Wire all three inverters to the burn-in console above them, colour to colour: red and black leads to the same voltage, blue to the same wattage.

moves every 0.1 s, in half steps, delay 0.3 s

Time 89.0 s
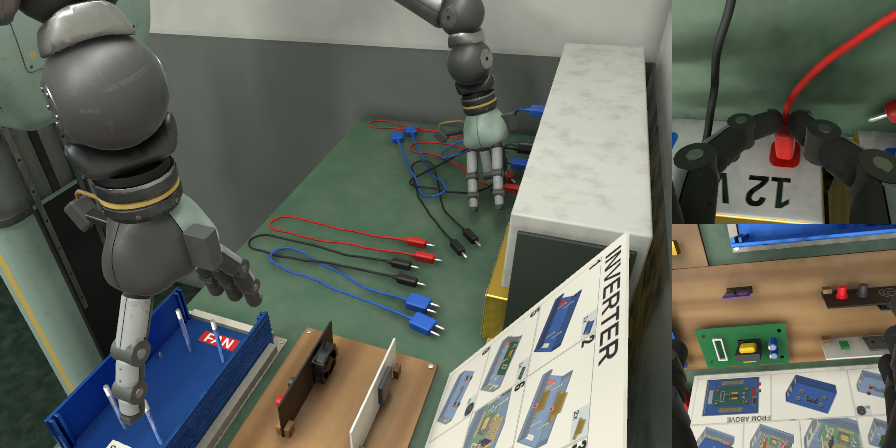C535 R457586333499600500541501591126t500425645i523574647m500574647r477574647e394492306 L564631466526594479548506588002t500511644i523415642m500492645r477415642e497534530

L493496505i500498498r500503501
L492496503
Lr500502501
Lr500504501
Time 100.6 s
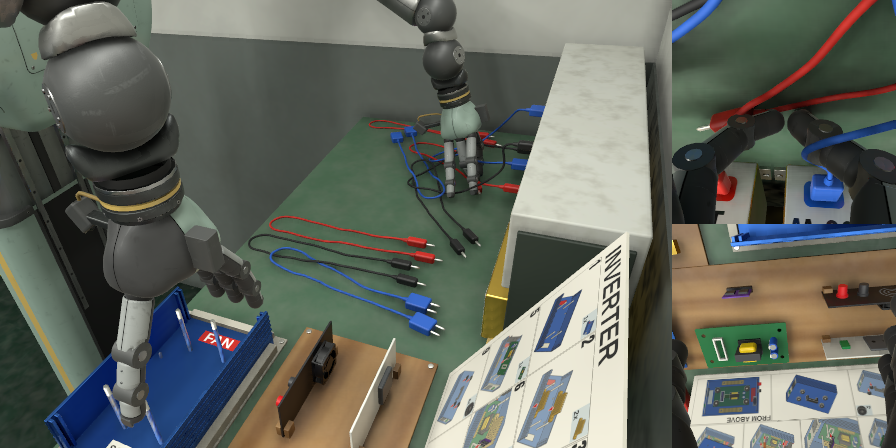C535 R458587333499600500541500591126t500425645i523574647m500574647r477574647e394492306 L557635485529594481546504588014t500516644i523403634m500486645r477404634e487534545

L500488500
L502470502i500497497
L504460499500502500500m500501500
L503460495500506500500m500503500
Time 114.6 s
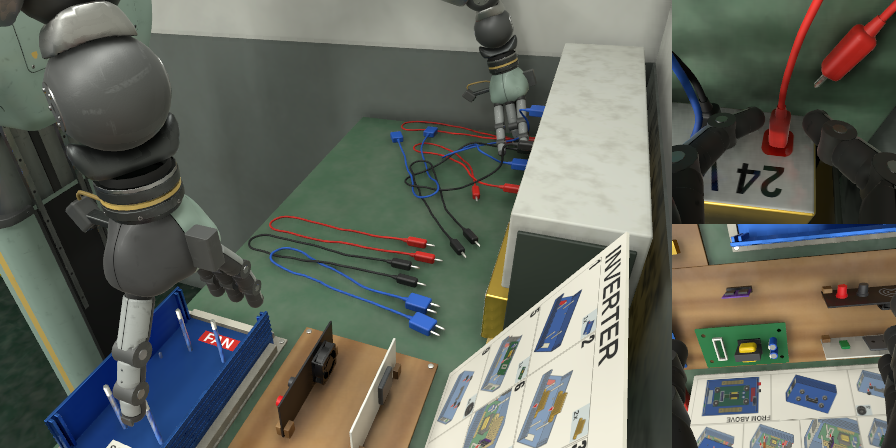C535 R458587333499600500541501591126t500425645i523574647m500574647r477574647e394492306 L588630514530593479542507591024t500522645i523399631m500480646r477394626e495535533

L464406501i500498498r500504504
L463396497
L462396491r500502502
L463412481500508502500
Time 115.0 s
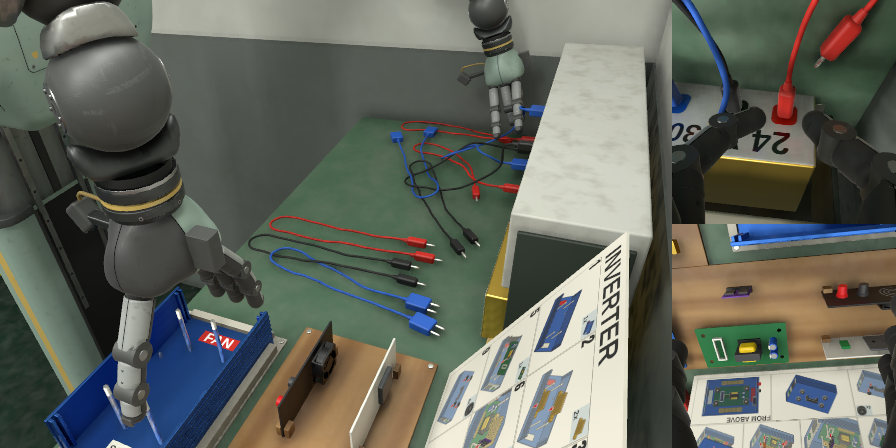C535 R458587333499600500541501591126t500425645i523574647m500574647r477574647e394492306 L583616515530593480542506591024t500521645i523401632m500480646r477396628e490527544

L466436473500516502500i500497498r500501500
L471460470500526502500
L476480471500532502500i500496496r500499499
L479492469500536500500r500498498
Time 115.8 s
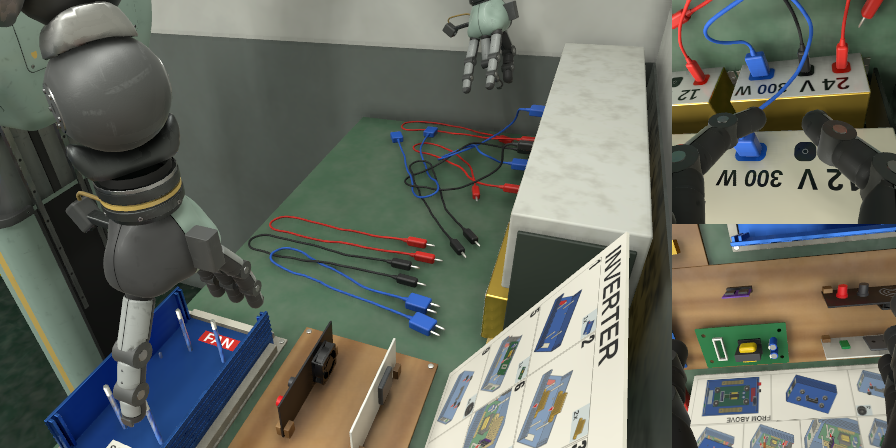C535 R458587333499600500541501591126t500425645i523574647m500574647r477574647e394492306 L571595505522593472568506573024t500521645i523398629m500480646r477401632e485520550

L479498465500536500500r500496497e517490479
L479496463500538500500r500498498e519492477
L479500465500536500500
L481504464500536500500r500499499
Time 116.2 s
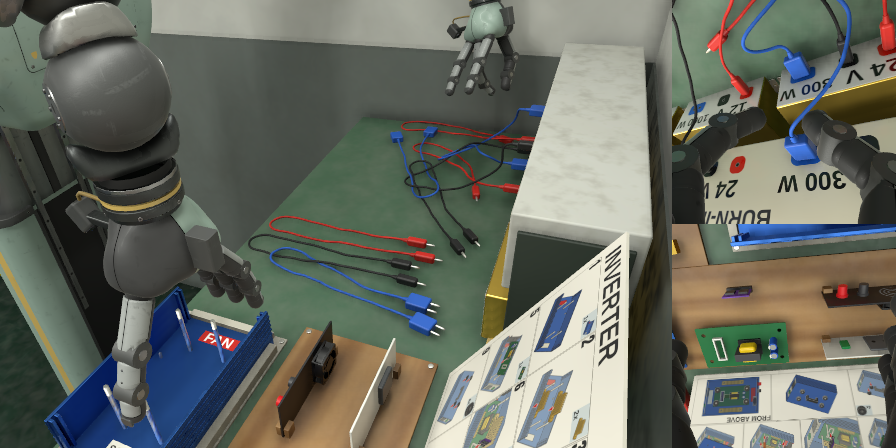C535 R458587333499600500541501591126t500425645i523574647m500574647r477574647e394491306 L567595496513593467585506552024t500521645i523397629m500480646r477399630e488518547

L481510464500536500500
L479528463502536500500
L478544461502536500500
L478564459500536500500
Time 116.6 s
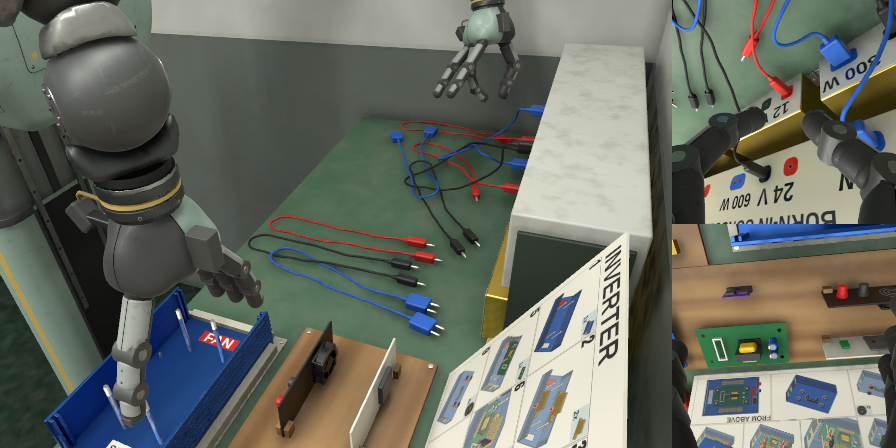C535 R458587333499600500541500591126t500425645i523574647m500574647r477574647e394492306 L563596489504593464596506526024t500521645i523397629m500480646r477399631e491518542

L478582461500536502500
L481584466500534500500
L481576468500530500500
L484560476500524500500
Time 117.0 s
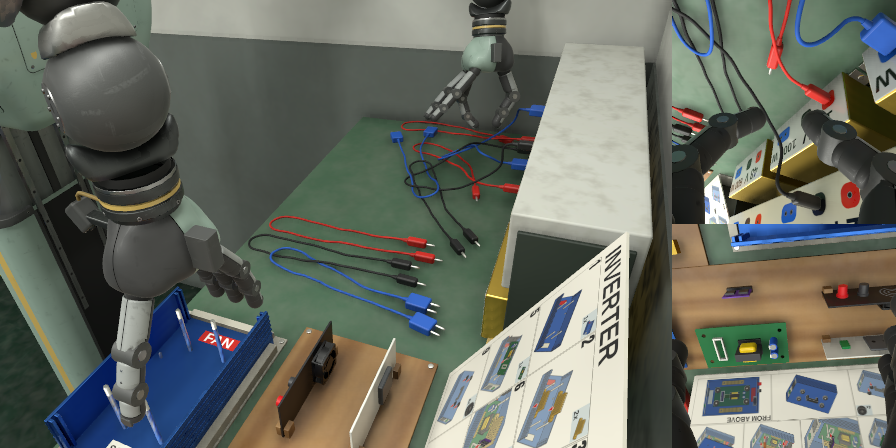C535 R458587333499600500541500591126t500425645i523574647m500574647r477574647e394492306 L558610480493594466600507499024t500521645i523397629m500480646r477399630e496522534

L490540483500516498500
L493518491500508498500
hold
hold
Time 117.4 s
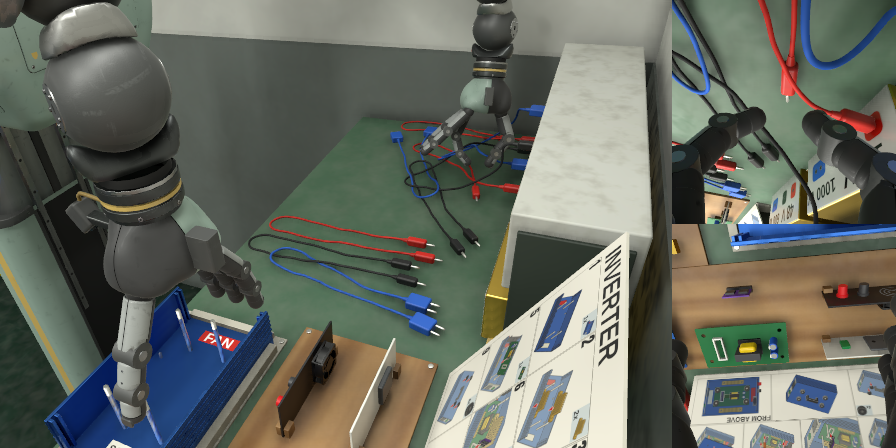C535 R458587333499600500541500591126t500425645i523574647m500574647r477574647e394492306 L555624475487594467598507481024t500521645i523397629m500480646r477399630e499528526

hold
L509502507
L520504513
L524506515
L522506513
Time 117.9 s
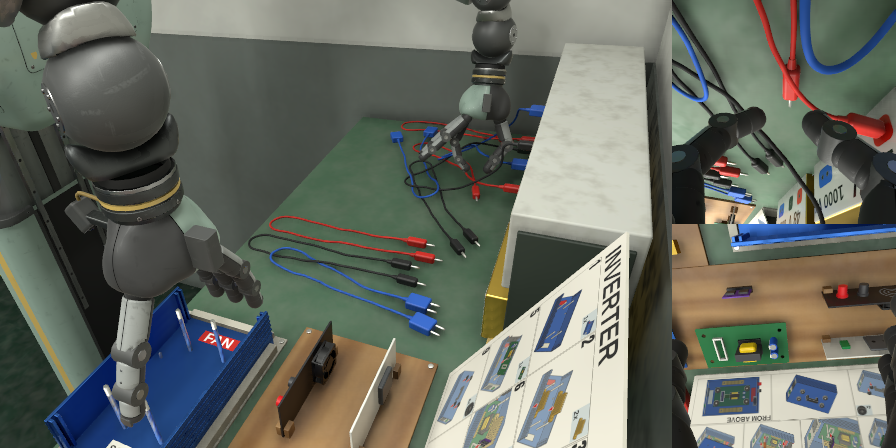C535 R457587333499600500541500591126t500425645i523574647m500574647r477574647e394492306 L555624475487594467598506480024t500521645i523397629m500480646r477399630e500528525

L518512512
L509518509
L503522504
L498526502
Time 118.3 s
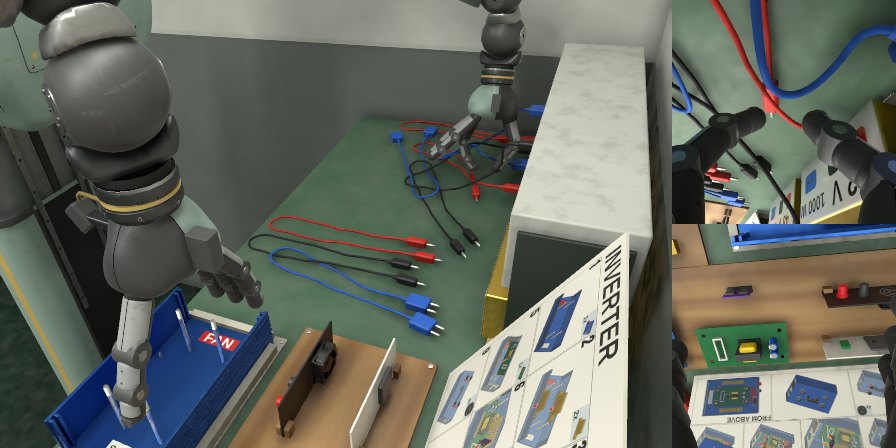C535 R458587333499600500541500591126t500425645i523574647m500574647r477574647e394492306 L561626478487594467598507480024t500521645i523397629m500480646r477399630e502530518

L490522501
L480516503
L472506502
L468500501
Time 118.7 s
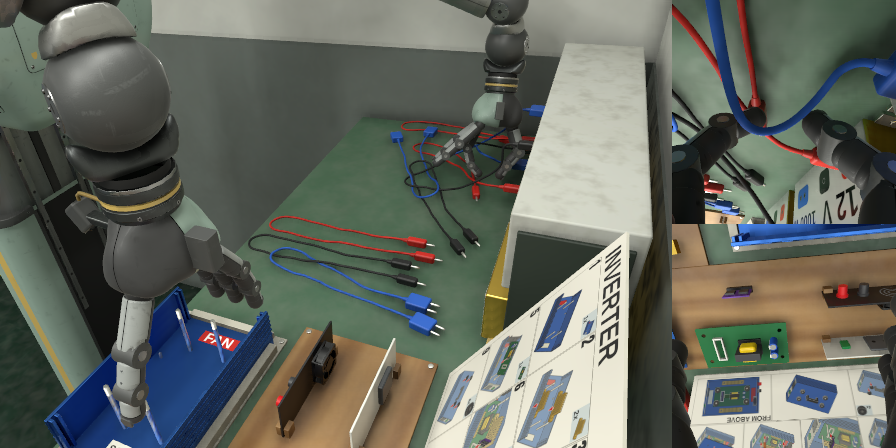C535 R458587333499600500541500591126t500425645i523574647m500574647r477574647e394492306 L562632478487594467598507480024t500521645i523397629m500480646r477399630e502533516

L475502492
L481506482
L489508477
L493504481
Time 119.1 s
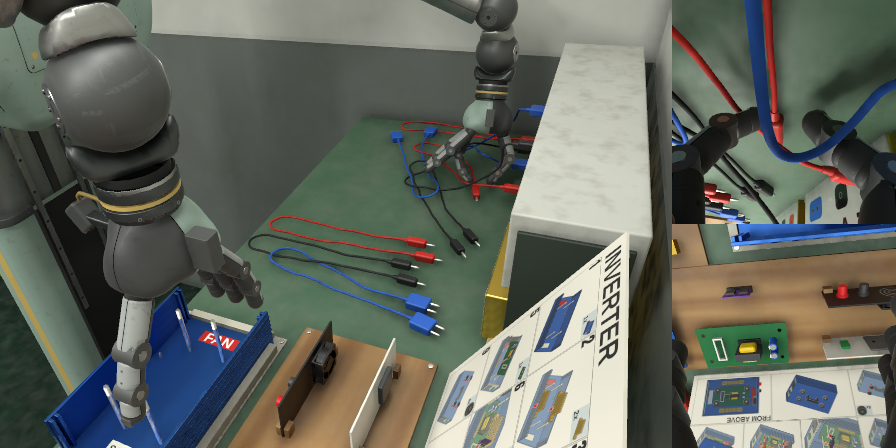C535 R457587333499600500541500591126t500425645i523574647m500574647r477574647e394492306 L557634479487594467598506480023t500521645i523397629m500481646r477399630e500533523

L496500488m500499501
hold
hold
Lt500501501
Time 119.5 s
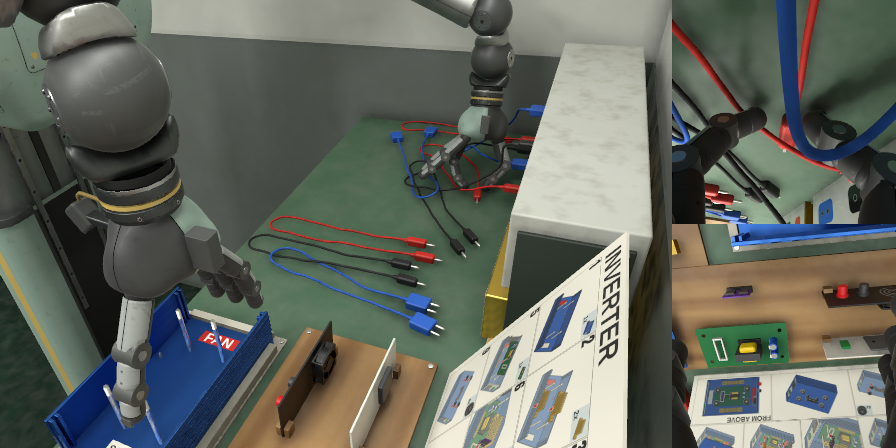C535 R458587333499600500541500591126t500425645i523574647m500574647r477574647e394492306 L555635475487594468598506480023t500521644i523397629m500481646r477399630e500534522

hold
hold
L497498492500506500500
L498496484500510500500t500501501
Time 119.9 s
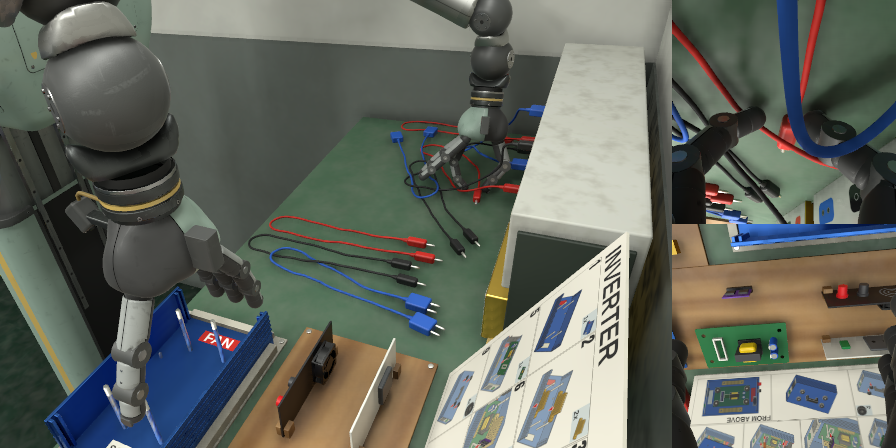C535 R458587333499600500541500591126t500425645i523574647m500574647r477574647e394492306 L555635475487594467598506480023t500521645i523397629m500480647r477399630e500534522

L497498482500508500500
L498500486
L497500490m500501499
hold
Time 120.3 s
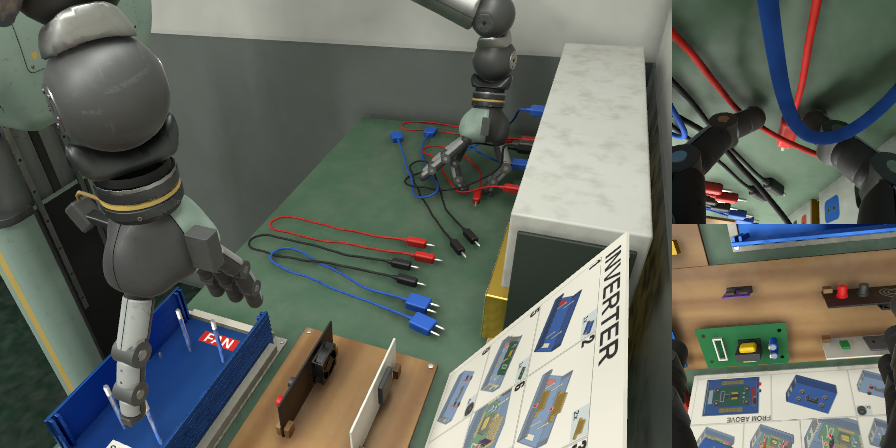C535 R458587333499600500541500591126t500425645i523574647m500574647r477574647e394492306 L555635472486594468597506475024t500521645i523397629m500480647r477399630e501534520

hold
hold
L493500497t500496500m500503500r500499499
L491500493t500495500m500504500
L491498495t500494500m500504500
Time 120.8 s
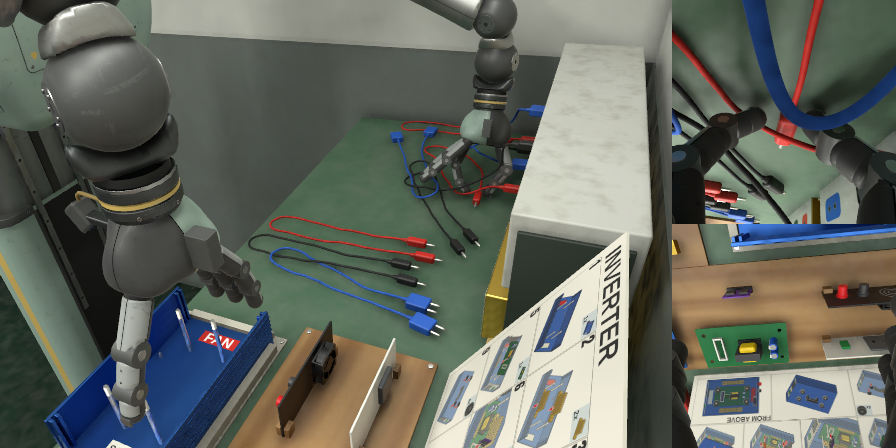C535 R457587333499600500541500591126t500425645i523574647m500574647r477574647e394492306 L555635471486594468597506475023t500521645i523397629m500481646r477399630e501534519

Lt500494500m500505500
Lt500494499m500505500
Lt500494499m500505500
Lt500498499m500501500
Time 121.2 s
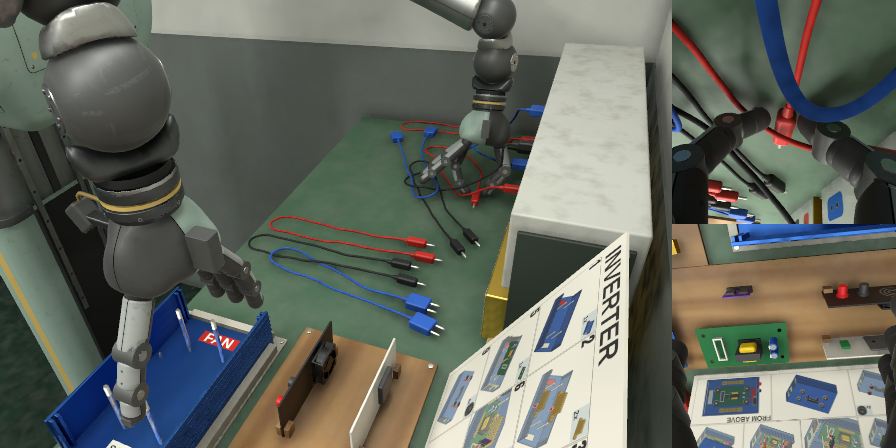C535 R458587333499600500541500591126t500425645i523574647m500574647r477574647e394492306 L555635470486594468597506475015t500517646i523397629m500484646r477399631e501534519

L496498503t500485494i500503503m500520491r500500499
L500498516500496500500t500473486i500505504m500537477r500502502
L505496534500488500500t500465478i500506505m500547463r500505504
L507494549500480500500i500506505r500506505
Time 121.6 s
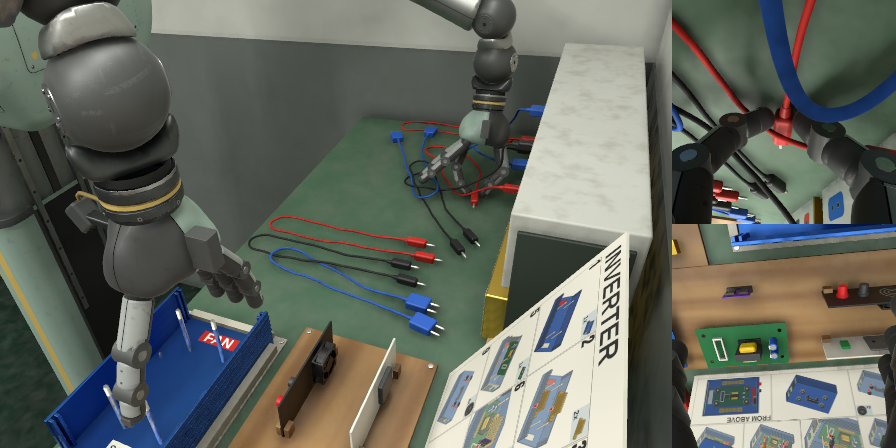C535 R458587333499600500541500591126t500425645i523574647m500574647r477574647e394492306 L554635470486594468597506475010t500514645i523398629m500487647r477400631e501534519

L507492551500476500500i500506505r500506505
L506492542500470500500i500507505r500506504
L504492530500466500500i500507505
L501492522500464500500i500507504r500502501e481496537
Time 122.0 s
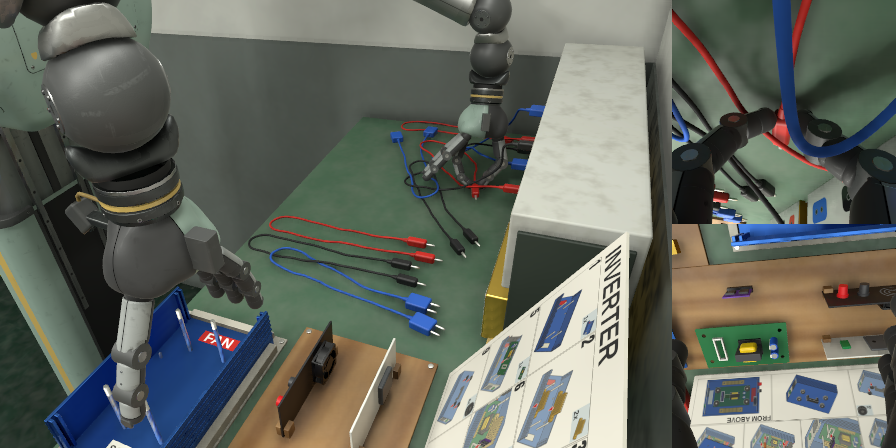C535 R458587333499600500541500591126t500425645i523574647m500574647r477574647e394492306 L556634479489594467599507487007t500512644i523405635m500487646r477406637e499534526

L499490522500464500500i500507504
L492482529500464500500i500507504r500497498
L483470539500464498500i500507504
L478454542500464498500
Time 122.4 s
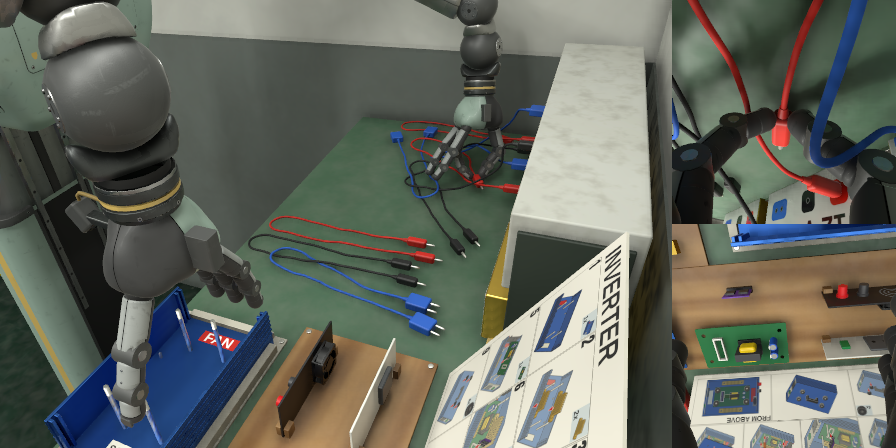C535 R458587333499600500541500591126t500425645i523574647m500574647r477574647e394492306 L557633485498594465599507514007t500512644i523413641m500487646r477415643e494533535

L475440538500466500500
L480436527500466500500
L484440514500466500500
L487442510500464500500
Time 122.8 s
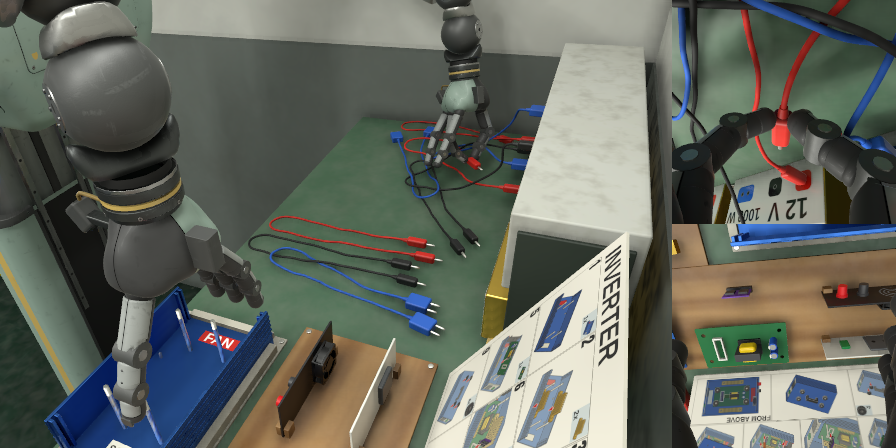C535 R457586333499600500541500591126t500425645i523574647m500574647r477574647e394492306 L554624493508594466592506540007t500512644i523420644m500487646r477415642e485529549

L489444510500464500500
L487450510498464500500
L489454510498464500500
L490462512500466502500
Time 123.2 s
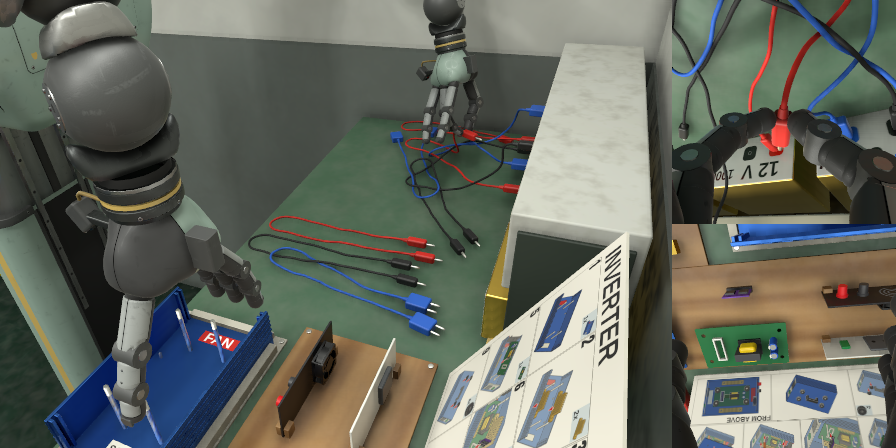C535 R458587333499600500541500591126t500425645i523574647m500574647r477574647e394492306 L551612496517594470578506562007t500512644i523420644m500487646r477415642e478526557

L494466513500466502500
L507472523500468500500
L525474537500474500500
L548484552500486500500
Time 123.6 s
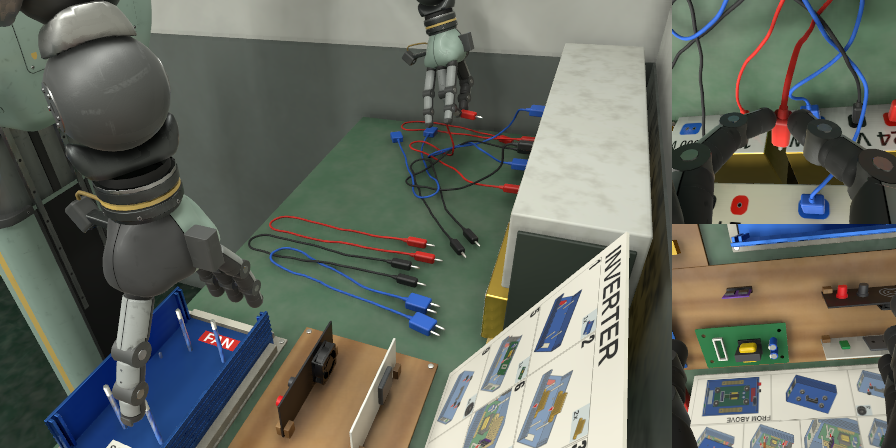C535 R458587333499600500541500591126t500425645i523574647m500574647r477574647e394492306 L550604499524594475559507581007t500512644i523420644m500487646r477415642e474524561

L570492563
L580496565
L583496559502500500500e546498455
L581498533e556494439
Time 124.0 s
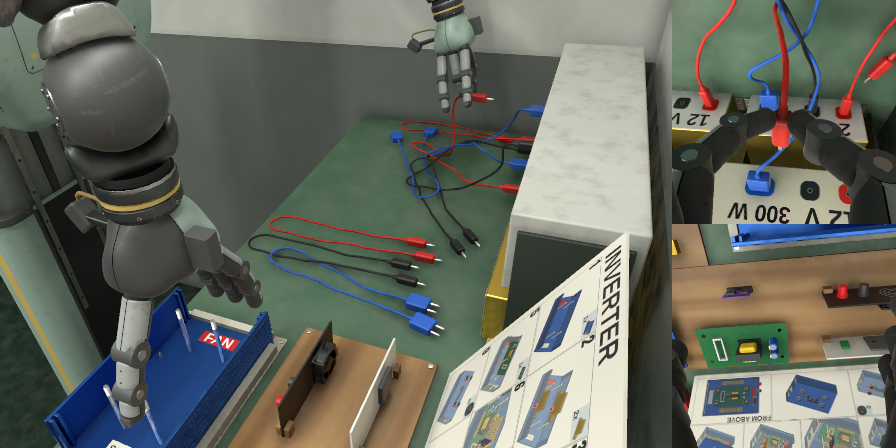C535 R457587333499600500541500591126t500425645i523574647m500574647r477574647e394492306 L560600510527594478548507587007t500512644i523420644m500487646r477414642e475524559

L577500503
L563500487
L542500484
L521498491
